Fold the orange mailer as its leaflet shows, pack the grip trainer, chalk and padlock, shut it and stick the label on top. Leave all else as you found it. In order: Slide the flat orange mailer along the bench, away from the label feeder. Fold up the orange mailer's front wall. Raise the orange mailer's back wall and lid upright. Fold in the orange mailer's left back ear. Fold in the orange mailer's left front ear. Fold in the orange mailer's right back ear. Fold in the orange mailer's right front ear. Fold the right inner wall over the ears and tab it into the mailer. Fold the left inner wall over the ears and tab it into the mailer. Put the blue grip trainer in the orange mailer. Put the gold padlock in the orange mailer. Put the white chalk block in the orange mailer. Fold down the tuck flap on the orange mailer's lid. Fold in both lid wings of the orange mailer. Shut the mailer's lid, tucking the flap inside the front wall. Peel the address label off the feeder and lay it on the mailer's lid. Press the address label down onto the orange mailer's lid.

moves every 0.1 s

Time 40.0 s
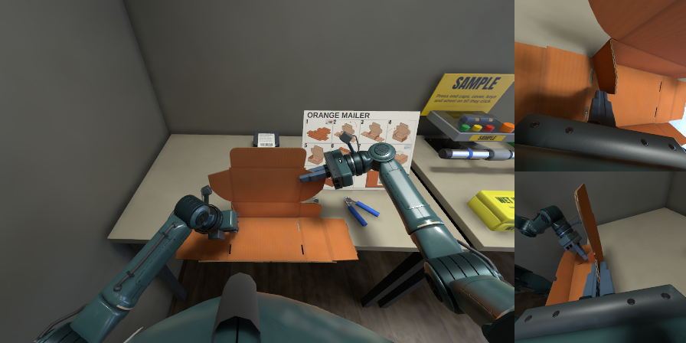C543 R531607357407536500501502600003e589597283 L480644336533588533594468492000e422611256 E496543

L452498485498500499500
L452499485498500500500
L456499478
L463499469501500500500
L476501460
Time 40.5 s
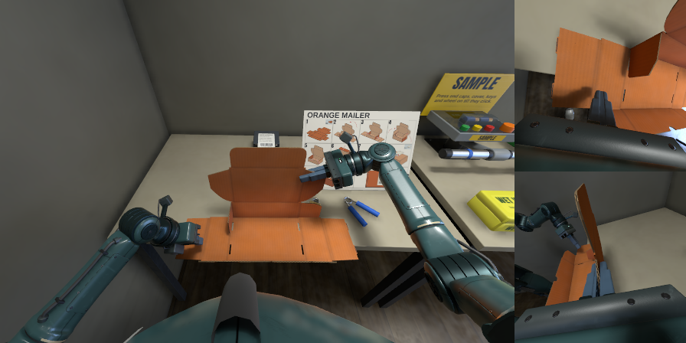C543 R531607357407536500501503600003e589597283 L456643325534588532594466492000e403607241 E496543

L488504455501500500500
L505507458
L518508468
L528508486500500501500
L529508505499500503500
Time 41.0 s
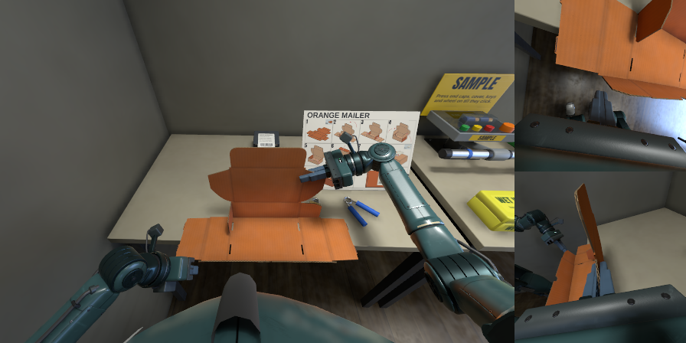C543 R531607357407536500501502600003e589597283 L460647307534588533594467492000e401606226 E496543

L520506527497499506500
L509505541495499509500
L510504545492499509500
L519503542490500508500
L532503533488501507500
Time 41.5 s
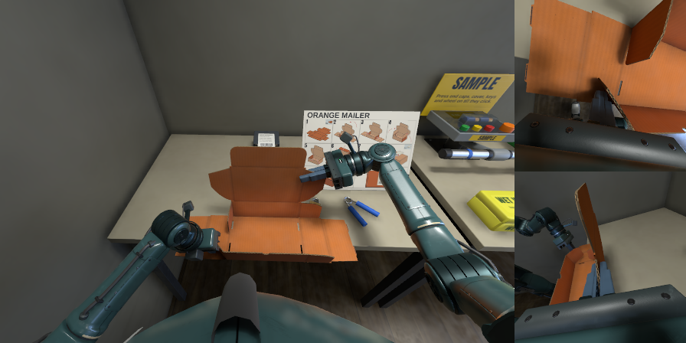C543 R531607357407536500501503600003e589597283 L469649325521595523598479496000e417611251 E496543

L540504520486501507500
L545505504486500507500
L543505490487500506500
L534504482489501505500
L522502482494501504540
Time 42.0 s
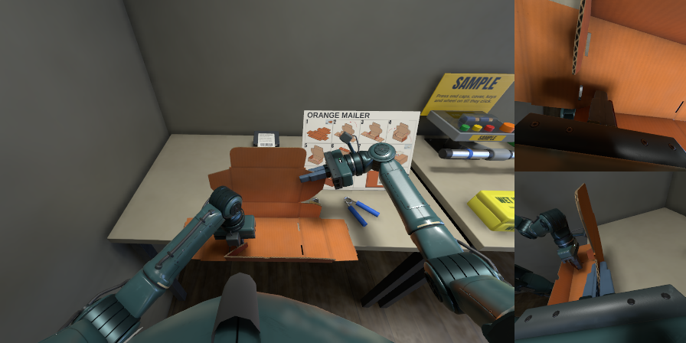C543 R531607357407536500501503600003e589597283 L489651326510599499599490498000e438609268 E496543

L513500493502500503540
L508497504509499501540
L504497507508499500540
L501500503503500500539
L500501501
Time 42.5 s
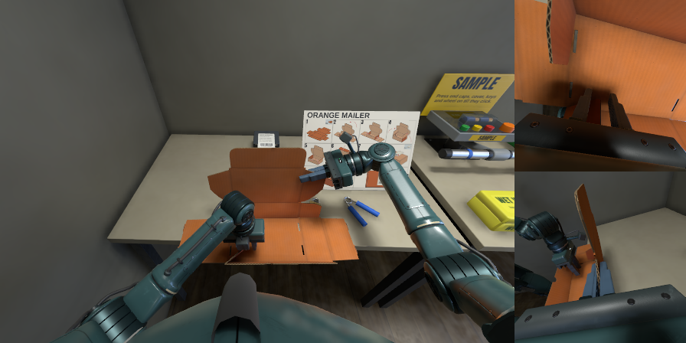C543 R531607357407536500501503600003e589597283 L493650325507600507600493498035e440610267 E496543

hold
hold
hold
R500509495 L485497503509498502500
R500510492 L471494506518497503494
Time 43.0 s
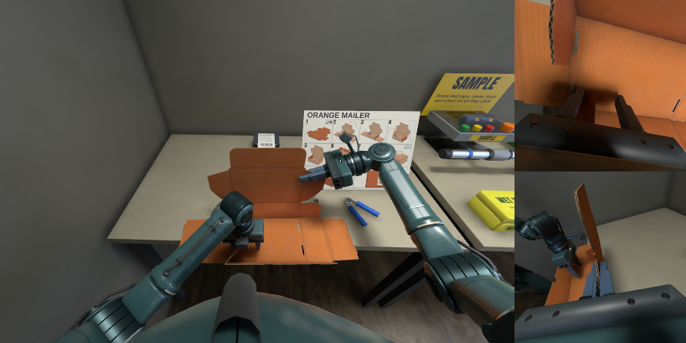C543 R531607357407536500501502600003e589597283 L491650326506599511600494498056e437610265 E496543

R500510492 L465495513524497504500
L469497520526498504494
L480504524519498503500
L493511523509499502494
L500513522504500501500
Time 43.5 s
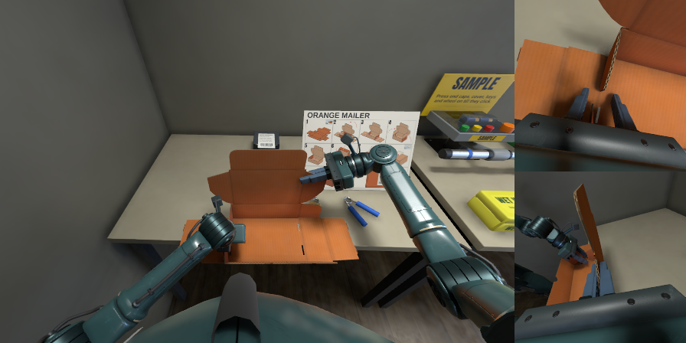C543 R531607355407536500501502600003e590598282 L479650336499590545600500502039e426612259 E496543

L501514516503500500494e502498506
L501512508502500500500
L500509501501500500494
hold
L500505499501500500494
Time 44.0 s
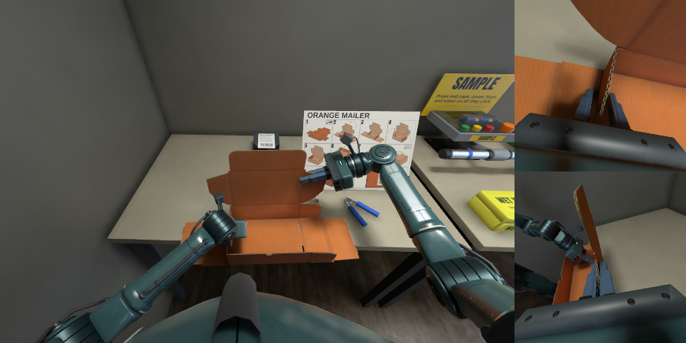C543 R531607355407536499500502600003e590598282 L479652340500588547600500501027e427611261 E496543

hold
L500506498500500501494
hold
L500506498501500500494
hold
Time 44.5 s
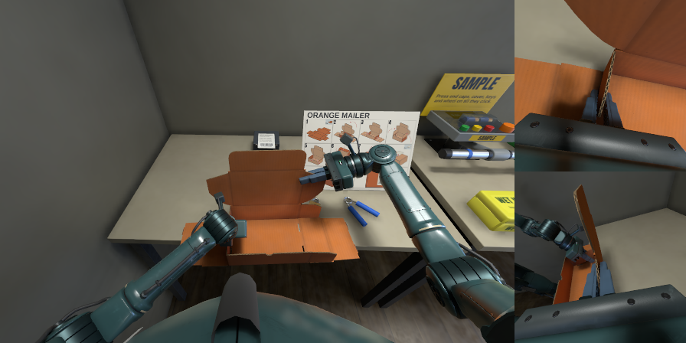C543 R531607355407536499500502600003e590598282 L479652341499588547600500502010e427611261 E496543

L499506498500501500497
hold
L500506498500500500497
L500505498
hold
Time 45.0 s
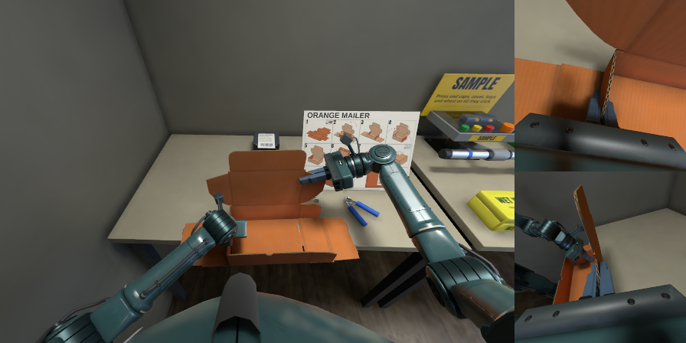C543 R531607355407535499500502600003e590598282 L479652341499588547600500502002e427611261 E496543

hold
R502510506491501499500 L501505501500502500500
R504510514485501499500 L501505504500503500504
R505510519481501499500 L501505506
R505509520481502499500 L501505507500502500500
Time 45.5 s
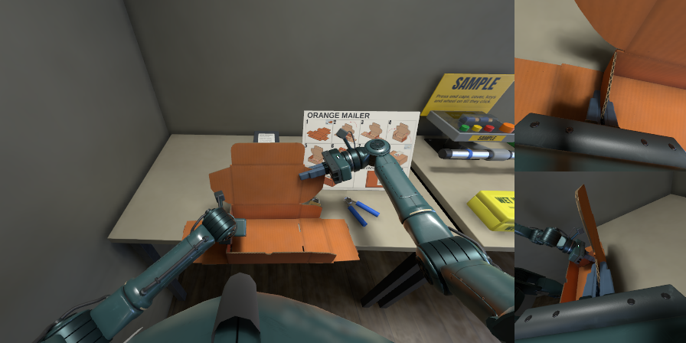C543 R531608361407535492500522598003e587594289 L479652342501588547600500499002e427610262 E496543

R505508520482502499500 L500505507500502501500
R504505518485501499531 L500505508500503501500
R503502506497501498500 L500505507
R503498494509501498500 L499505506500502500500
R510496487514501499500 L500505504
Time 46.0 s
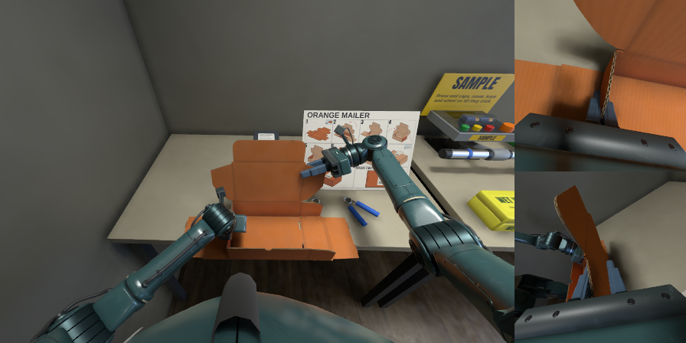C543 R533609364407536492502528596030e584589295 L479652346502588547600500495002e427609264 E496543

R518493489512500500500
R530493493508500500500 L499505501
R540493496504500500494e523493492
R543496497499503499500
R540502499495506498500
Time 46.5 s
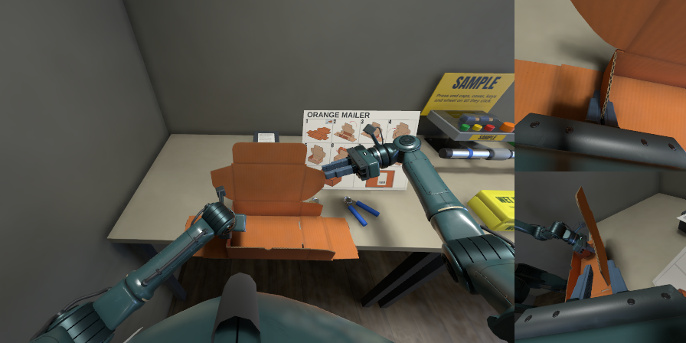C543 R551605360407537497505520598028e595589288 L479652346503588547600500495002e427609264 E496543

R527513501488512496494
R515524504482517494500
R507529505479520493494
R506530505478520492500
R505531505477520493494
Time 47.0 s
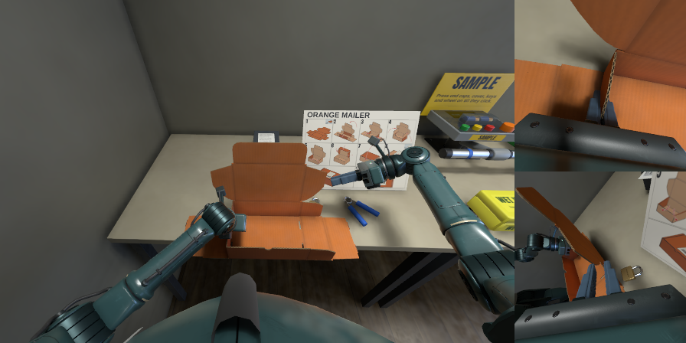C543 R558618362414549511538548579012e600591281 L479652346503588547600500495002e427609264 E496543

R504531505478521494500
R500532504478521495497
R497534503478521496500
R490537502479521499497
R486539501480522501500
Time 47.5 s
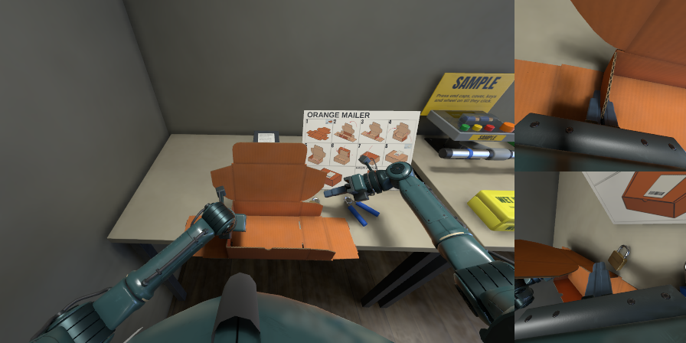C543 R556636364423561521564568536000e598595278 L479652346503588547600500495002e427609264 E496543

R485535498482520502500
R486530492486518501500
R490519478493513499500
R493507465500507495500
R487500460501504486500
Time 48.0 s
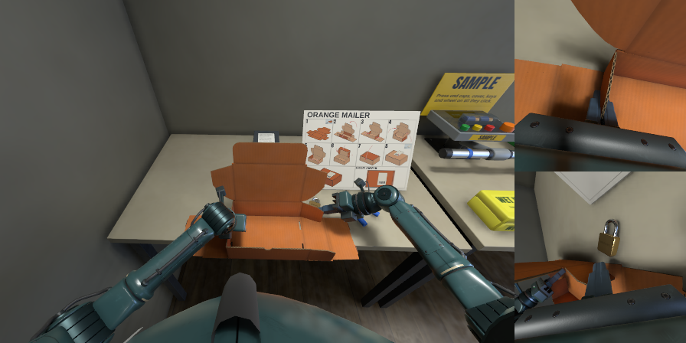C543 R550646353432567529572569509000e599601266 L479652346503588547600500494002e427609264 E496543

R476497462500503479500
R465497472499503478500
R458498483499503479500
R457499499500503481500 L498505500500499501500
R458499512502503483500
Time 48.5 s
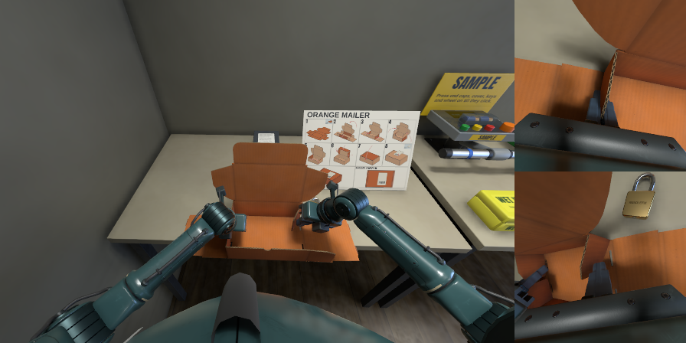C543 R531645344463587533593538504000e597603264 L479652346503588547600500494002e427609264 E496543

R467500518502503487500
R478500518501502490500
R490500512
R496500505500500498500
hold
